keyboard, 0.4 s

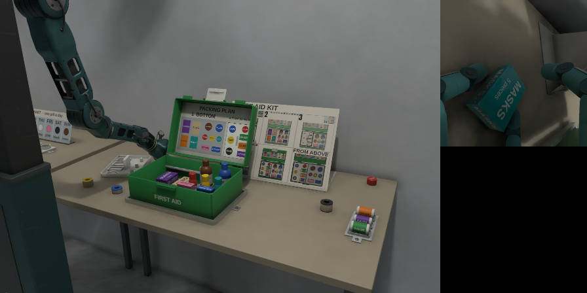R -160 556 1446, 83 50 24, 48 -44 -76, 73, tips 0 -44 153, 39 22 153, -39 22 152. Base. Camera 1391, -1 33 94, 100 3 0

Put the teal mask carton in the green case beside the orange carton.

> x12 thumb 0 4 0 middle 5 -4 1
